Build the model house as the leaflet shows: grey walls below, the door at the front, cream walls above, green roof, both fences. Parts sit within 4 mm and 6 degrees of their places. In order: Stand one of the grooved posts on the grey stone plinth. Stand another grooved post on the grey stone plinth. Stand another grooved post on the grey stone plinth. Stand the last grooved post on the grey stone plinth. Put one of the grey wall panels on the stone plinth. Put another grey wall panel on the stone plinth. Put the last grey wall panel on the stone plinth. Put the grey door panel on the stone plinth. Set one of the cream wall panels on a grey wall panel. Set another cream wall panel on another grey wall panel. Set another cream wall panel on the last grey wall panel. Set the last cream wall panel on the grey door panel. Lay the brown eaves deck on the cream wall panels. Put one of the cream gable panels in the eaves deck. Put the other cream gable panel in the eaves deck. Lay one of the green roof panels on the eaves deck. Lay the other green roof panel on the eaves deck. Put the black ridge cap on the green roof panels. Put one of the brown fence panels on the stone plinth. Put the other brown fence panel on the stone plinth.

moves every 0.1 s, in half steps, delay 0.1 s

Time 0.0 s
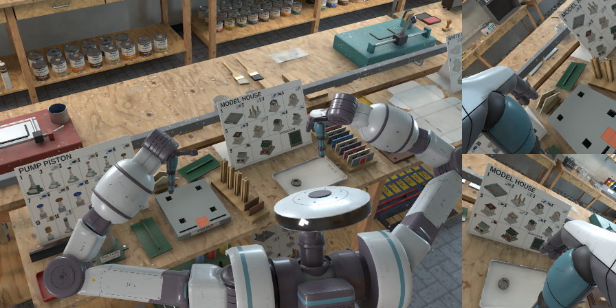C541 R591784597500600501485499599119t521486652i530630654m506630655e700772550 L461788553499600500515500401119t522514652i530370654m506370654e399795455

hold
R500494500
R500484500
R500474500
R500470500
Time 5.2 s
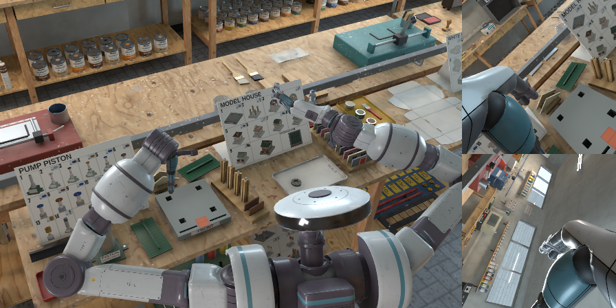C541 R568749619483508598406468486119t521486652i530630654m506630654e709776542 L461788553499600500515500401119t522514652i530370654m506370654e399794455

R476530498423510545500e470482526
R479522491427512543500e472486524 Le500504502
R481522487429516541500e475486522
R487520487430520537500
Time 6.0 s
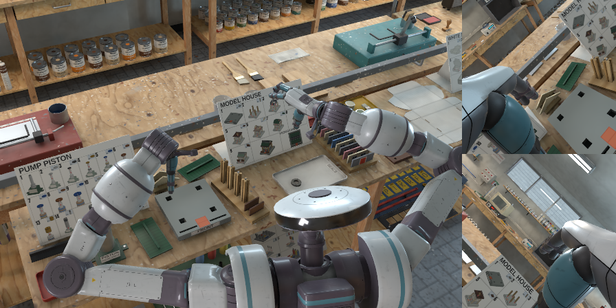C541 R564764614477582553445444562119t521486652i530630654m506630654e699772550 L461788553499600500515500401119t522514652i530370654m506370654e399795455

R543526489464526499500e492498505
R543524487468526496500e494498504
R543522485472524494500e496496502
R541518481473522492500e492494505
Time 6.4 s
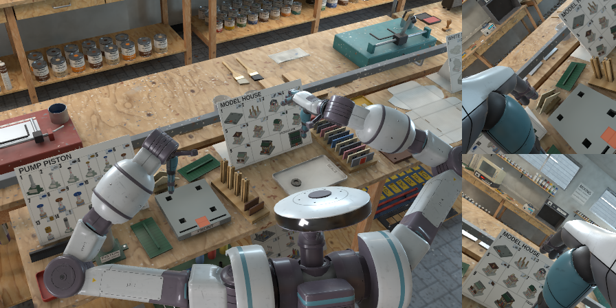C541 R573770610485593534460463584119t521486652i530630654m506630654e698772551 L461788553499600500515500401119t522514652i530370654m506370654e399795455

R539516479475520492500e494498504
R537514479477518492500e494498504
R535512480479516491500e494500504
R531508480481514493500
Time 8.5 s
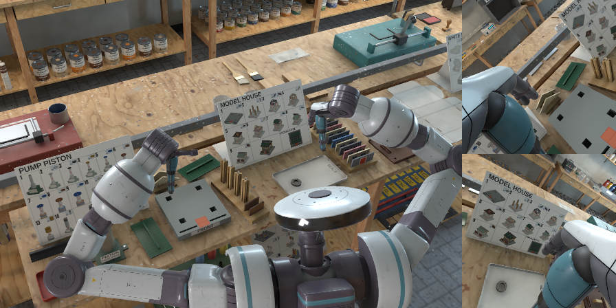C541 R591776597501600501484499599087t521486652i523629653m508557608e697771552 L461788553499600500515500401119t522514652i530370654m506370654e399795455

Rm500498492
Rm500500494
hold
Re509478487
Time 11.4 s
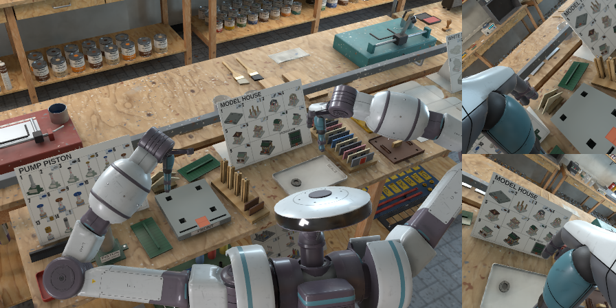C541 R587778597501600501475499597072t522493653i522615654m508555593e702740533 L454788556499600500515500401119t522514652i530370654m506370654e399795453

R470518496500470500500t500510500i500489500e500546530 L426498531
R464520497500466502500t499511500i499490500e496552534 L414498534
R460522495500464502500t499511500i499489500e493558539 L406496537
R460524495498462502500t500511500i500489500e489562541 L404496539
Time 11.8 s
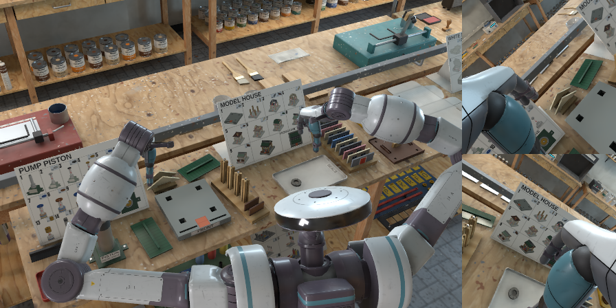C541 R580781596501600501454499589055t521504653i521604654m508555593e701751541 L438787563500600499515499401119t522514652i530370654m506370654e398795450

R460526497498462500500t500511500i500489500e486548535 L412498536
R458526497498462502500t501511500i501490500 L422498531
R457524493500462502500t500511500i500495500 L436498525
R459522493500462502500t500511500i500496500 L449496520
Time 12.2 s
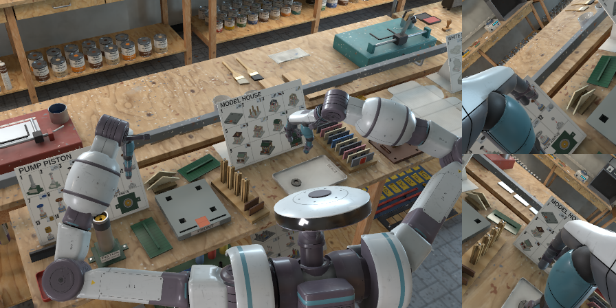C541 R571787595500600501431500573036t522518653i522592654m508555593e698759547 L421787570500600499515499401119t522514652i530370654m506370654e399796453

R460522495498462502500t500501500 L465498514
R458524495498462502500t501509499i502487498m500500498e478516524 L477498512
R458524495500462500500t500500501i500499500m501500500 L488500507
R460524495500462500500t500504500m500500501
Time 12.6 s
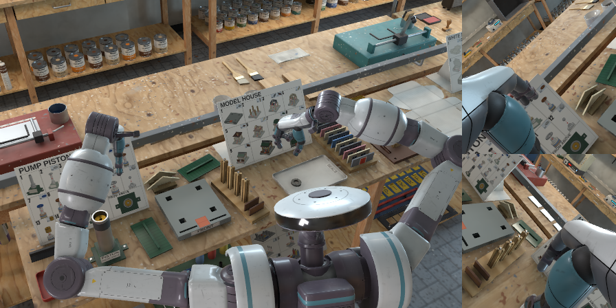C541 R561792594501600501412500547025t522525653i523586654m509554592e693762553 L415787572500600500515500401119t522514652i530370654m506370654e399796454

R460524495498462502500 L500500498
R460524495498462502500
R458524495500462502500
R458526497500464500500e460524531
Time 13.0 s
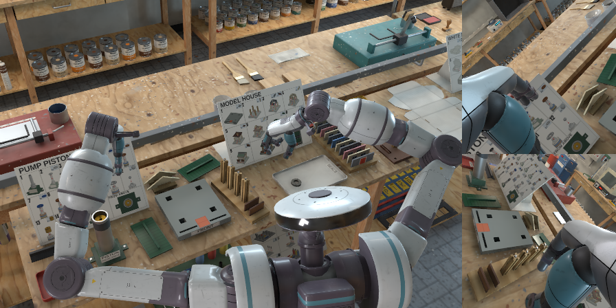C541 R554797593500600501403500524026t522526653i522590654m508555593e686768559 L416786572499600500515500401119t522514652i530370654m506370654e399796454

R458526495500464500500e458518529
R458526495498462500500e456520529
R458524495498462502500
R460526495500462502500
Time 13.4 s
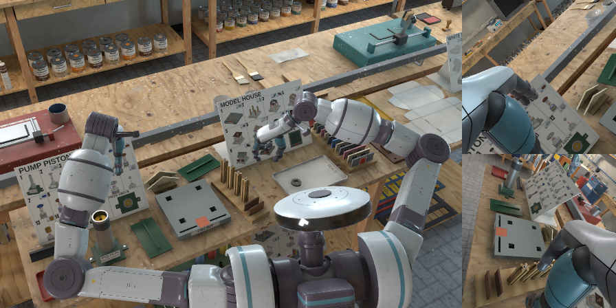C541 R545802592500600500400500497026t522526653i522590654m508555593e676773566 L415787572499600500515500401119t522514652i530370654m506370654e399796454

R460528495500462500500
R458528495500462500500
R458528495500462500500
R460530495500464500500e440520524
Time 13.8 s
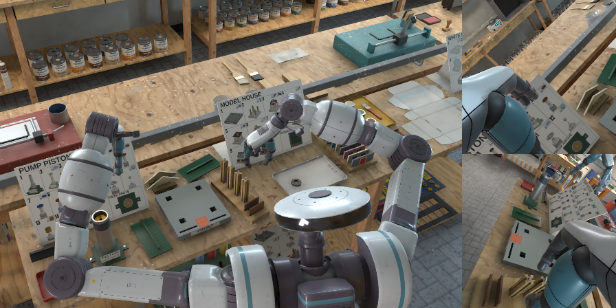C541 R536808591500600500405500469026t522526653i522590654m508555593e664780572 L416786572499600500515500401119t522514652i530370654m506370654e399796454

R462530495500466500500
R468528496500470500500
R474528498500478500500
R482526499500484500500
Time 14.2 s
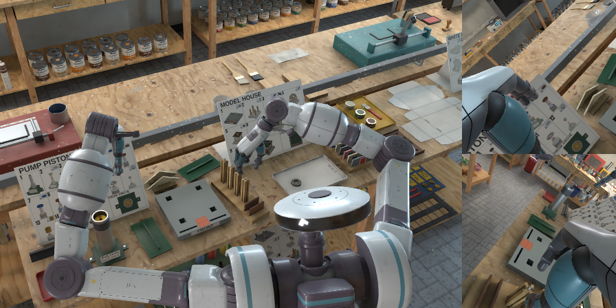C541 R529815590500600500414500449026t522526653i522590654m508555593e653784576 L415787572499600500515500401119t522514652i530370654m506370654e399796454

R490520499500490500500
R496514498
R500508498
hold
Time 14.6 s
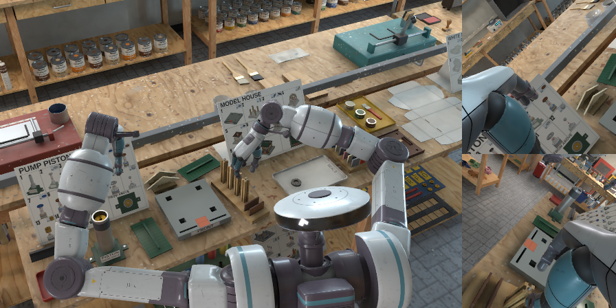C541 R527818590500600500417500445026t522526653i522590654m508555593e651787576 L416786572499600500515500401119t522514652i530370654m506370654e399796454

hold
hold
R500512504502500498500t499503500i500497500
R502524506t499504500i500496500e502502500
R502538506t500504500e508510499 Le502494496
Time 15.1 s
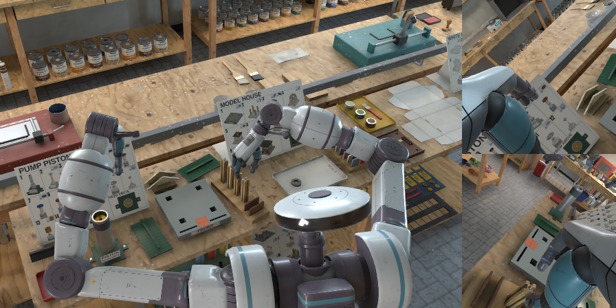C541 R528821590501600501417501445023t521528653i522588655m508555593e651787576 L415787572499600500515500401119t522514652i530370654m506370654e399797454

R502544504502502500500t500504500i500496500
R502544502t500504500i500496500
R500536500t500504500i500496500
R500524500t500504500i500496500
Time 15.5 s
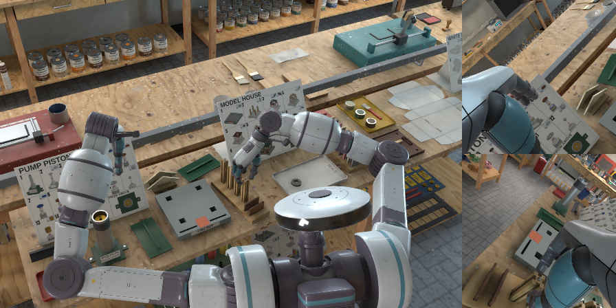C541 R528829591501600501416501446016t521533653i523583655m508555593e653791576 L416786572499600500515500401119t522514652i530370654m506370654e399796454

R500514500t500504500i500496500
Rt500504500i500496500
Rt500504500i501496500
Rt500504500i501496500
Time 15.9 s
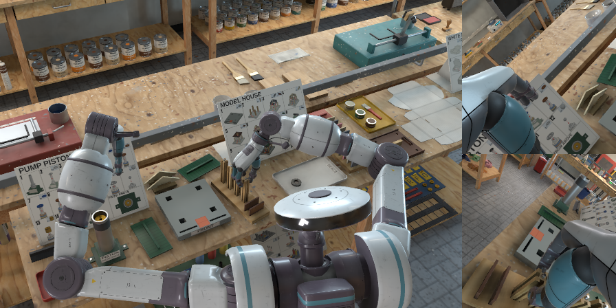C541 R528831591501600501416501446009t521537653i523579655m508555593e653792576 L416786572499600500515500401119t522514652i530370654m506370654e399796454

Rt500504500i501496500
Rt500502499i500497499
Rt501509497i501491497m500500497
Rt501515495i502485495m500499496
Rt502518494i503483494
Rm500500496
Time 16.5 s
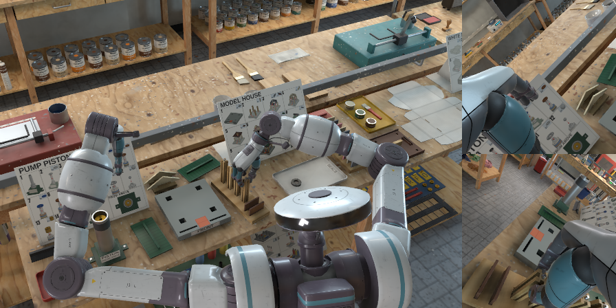C541 R528831591501600501416501446005t521540653i524576654m508554590e653792576 L416787572499600500515500401119t522514652i530370654m506370654e399796454

Rt502517495i503483494m500500496
Rt502518495i502482494m500500496
R500496500m500500496
R500492500t502519494m500500496
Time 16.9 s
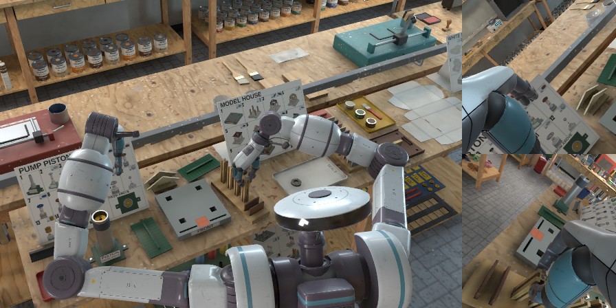C541 R528831591501600501416501446004t521541653i524576654m508554585e653792576 L416787572499600500515500401119t522514652i530370654m506370654e399796454

R500488500i503481494m500500496
R500486500m500500496
R500482500
R498478498m500501498e498482500
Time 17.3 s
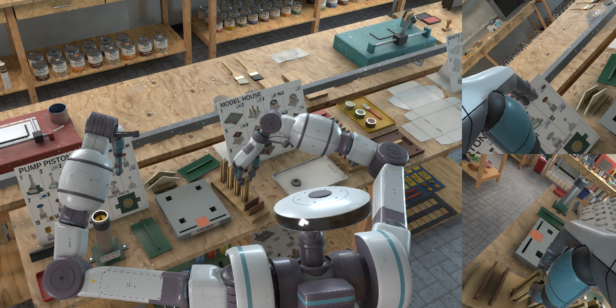C541 R528828591501600501416501446004t521541653i524576654m508554581e653791576 L416786572499600500515500401119t522514652i530370654m506370654e399796454

R489472491e488478503
R477466480500502500500e484476503
R459472463500504500500e470478506
R442478450500504500500e464478506
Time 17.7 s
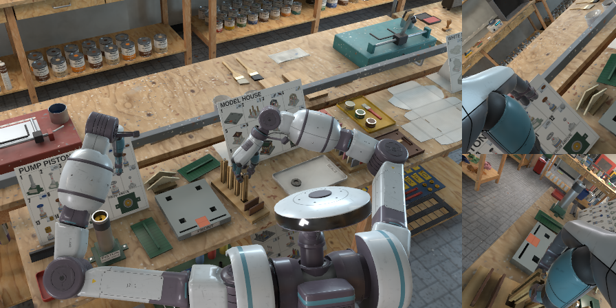C541 R525822588501600501415501447005t521541653i524576655m508555579e649786577 L416786572499600500515500401119t522514652i530370654m506370654e399796454

R428488441500506500500e447484510
R416490442500508500500e435484511
R405492455500506500500e420484510
R396492475500506502500e412478506
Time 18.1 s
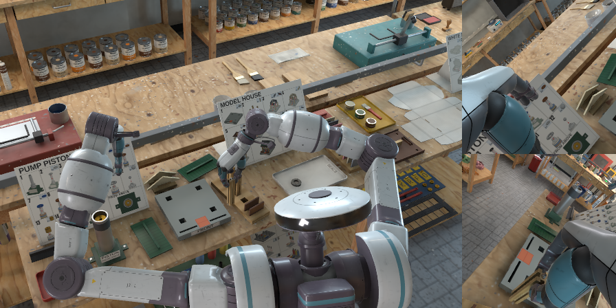C541 R508820576501600501413502450005t521541653i524576655m508555579e635782579 L416787572499600500515500401119t522514652i530370654m506370654e399796454

R391494496500506502500
R393496511500506502500
R394498527500506502500e398498497
R396498539500506502500e399492491 Le500504502
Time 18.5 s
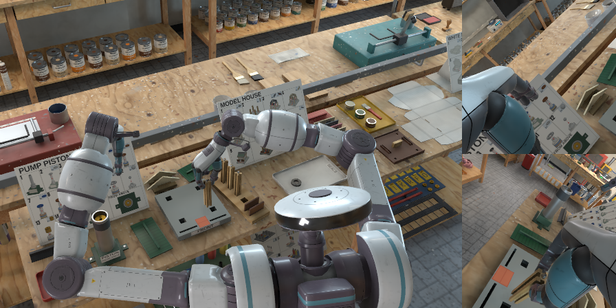C541 R486818576501600501411502454005t521541653i524576655m508555579e614780579 L416786572499600500515500401119t522514652i530370654m506370654e399796454

R399498543502506502500e399494485
R401496543502506502500e394496481 Le499494492
R410506538e404492477
R422514535502504502500e420484477 Le500508504
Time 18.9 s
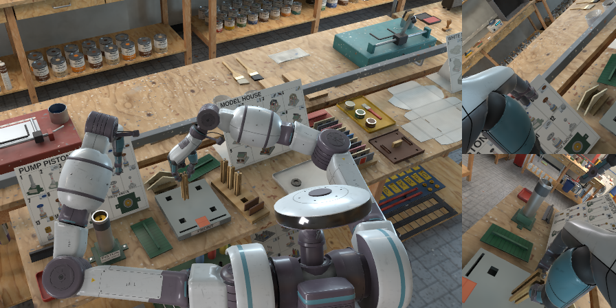C541 R465818584502600500410501457005t521541653i524576655m508555579e591779575 L416787572499600500515500401119t522514652i530370654m506370654e399795453

R440512530e440484480
R461526519e459506487 Le500508504
R481518513502502502500
R496514504
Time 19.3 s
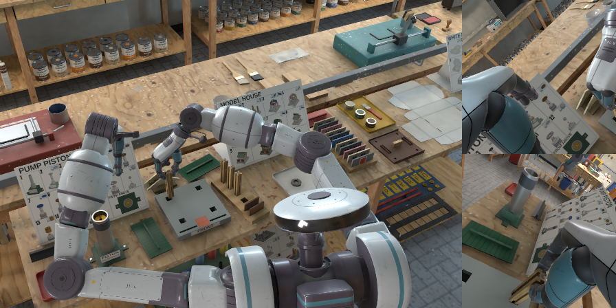C541 R453821590501600501409501459005t521541653i524576655m508555579e581778572 L415786572499600500515500401119t522514652i530370654m506370654e399795454

hold
hold
hold
hold
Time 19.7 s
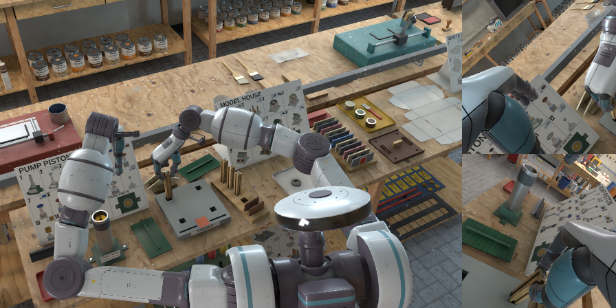C541 R453823590501600501409501459005t521541653i524576655m508555579e582779572 L416786572499600500515500401119t522514652i530370654m506370654e399796454

R500502500
R498504500
R496508500
R498510500
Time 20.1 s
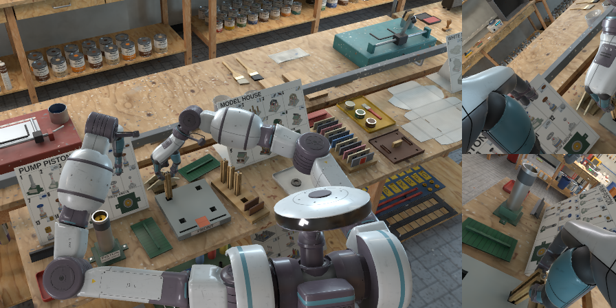C541 R453824590501600501409501459005t521541653i524576655m508555579e581779572 L416786572499600500515500401119t522514652i530370654m506370654e399796454

R500510500
R500506500
R500504498t503518494i503481493m500501499
R500504498
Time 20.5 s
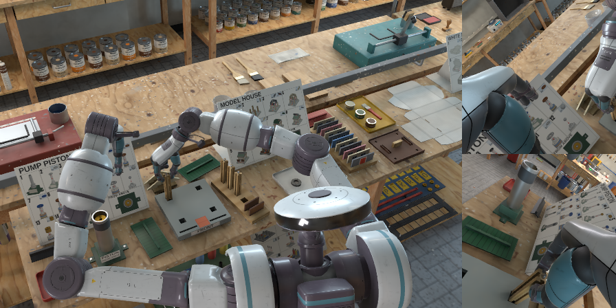C541 R453825590501600501409501459005t521541653i524576655m508555579e581780572 L416786572499600500515500401119t522514652i530370654m506370654e399796454

R500506500
R500506502
R500508500
R500508500
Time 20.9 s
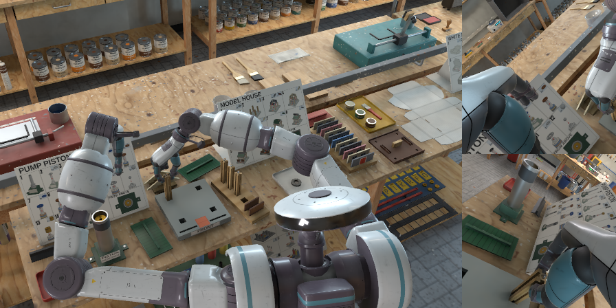C541 R453827590501600501409501459005t521541653i524576654m508556578e581781572 L416786572499600500515500401119t522514652i530370654m506370654e399796454

R500510500
R500512500
R500512500
R500510500
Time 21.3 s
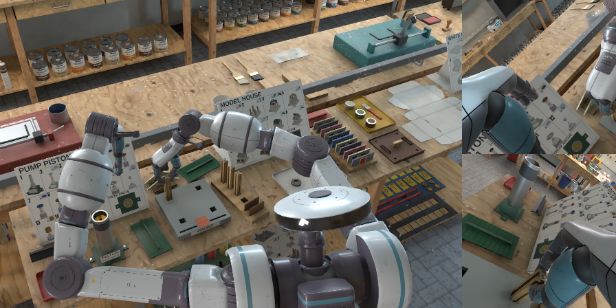C541 R453829590501600501409501459005t521541653i524576654m508556578e582783572 L416786572499600500515500401119t522514652i530370654m506370654e399796454

R500506500
R500504500
hold
hold
R500502500t502509497i502491497
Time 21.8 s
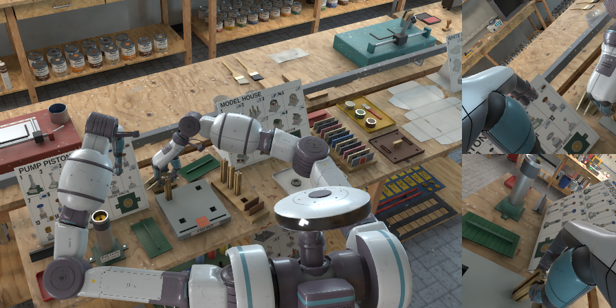C541 R453830590501600501409501459006t522540653i524576654m508556578e582783572 L416786572499600500515500401119t522514652i530370654m506370654e399796454

Rt500501500i500499500
Rt500499500i500501500
hold
Ri500501500
R500502500t500499500
Rt500495500i499505500m500500501
Rt500492500i499508500m500500502
Ri499506500m500498508
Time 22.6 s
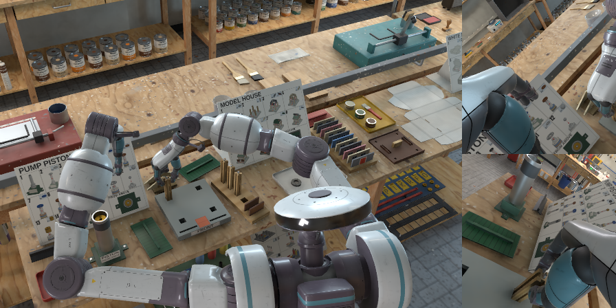C541 R453830590501600501409501459012t521536653i523580655m508556579e582783572 L416787572499600500515500401119t522514652i530370654m506370654e399796454

Rt500499500i500501500m500498510
R500492500t500498500i499502500m500498509
R500482500t500495500i499505500m500500506
R500464500e500472496
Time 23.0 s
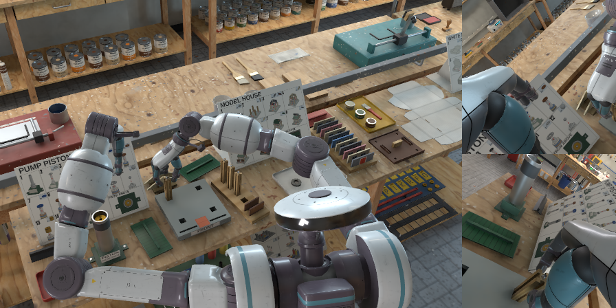C541 R453829590501600501409501459018t521531653i522585655m509554589e582782572 L416787572499600500515500401119t522514652i530370654m506370654e399796454

R500448500m500501503 Le500502500
R510444501
R526458502500498500500
R547464509500496500500
